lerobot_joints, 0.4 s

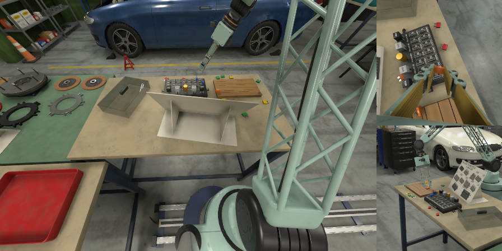R joints 5 35 94 32 57 93, 841 74 141, 3 45 -89, 89 -43 -18, 28. Torso joints 24. Camera 52 207 583, 58 -3 -82, -4 -100 0
{"j1.pos": 5.5, "j2.pos": 34.7, "j3.pos": 93.7, "j4.pos": 32.4, "j5.pos": 56.8, "j6.pos": 93.1, "grip.pos": 16, "t1.pos": 24.1}

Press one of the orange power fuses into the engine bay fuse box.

{"j1.pos": 4.4, "j2.pos": 36.0, "j3.pos": 97.9, "j4.pos": 46.1, "j5.pos": 57.3, "j6.pos": 68.7, "grip.pos": 13, "t1.pos": 24.1}
